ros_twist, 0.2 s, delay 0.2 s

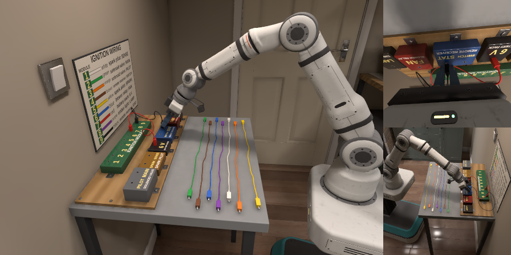R 741 7 915, 55 15 -82, -26 96 0, 11. Base. Camera 279 785 1350, 36 -81 -46, -92 -39 -4

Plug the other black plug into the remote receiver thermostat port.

twist: {linear: {x: 0.004, y: 0.003, z: -0.053}, angular: {x: -0.03, y: 0.11, z: 0.00}}
gripper: {position: 0.000}
cmd_vel: {linear: {x: 0.000, y: 0.000}, angular: {z: 0.00}}
